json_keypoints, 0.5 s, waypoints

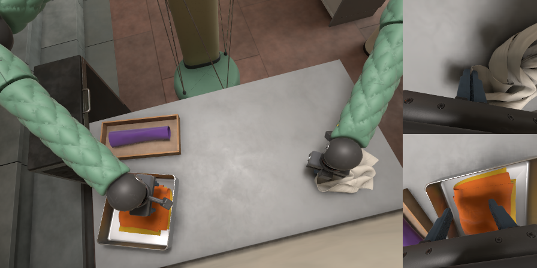R 921 -323 101, -2 1 -100, 96 -29 -2, 70. L 951 252 13, 4 7 -100, 55 83 9, 3. Base. Camera 1028 -109 830, -36 -2 -93, 21 97 -10
{"right": {"points": [923.9, -323.4, 221.2, 878.2, -309.9, 102.2, 964.2, -335.6, 100.2]}, "left": {"points": [945.9, 242.7, 132.8, 957.5, 261.0, 14.2, 944.9, 242.0, 12.3]}, "base": [0.0, 0.0, 0.000]}

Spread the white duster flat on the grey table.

{"right": {"points": [923.8, -323.4, 221.2, 878.2, -309.8, 102.3, 964.2, -335.5, 100.2]}, "left": {"points": [946.8, 242.7, 140.0, 959.1, 263.4, 21.7, 944.6, 241.6, 19.3]}}
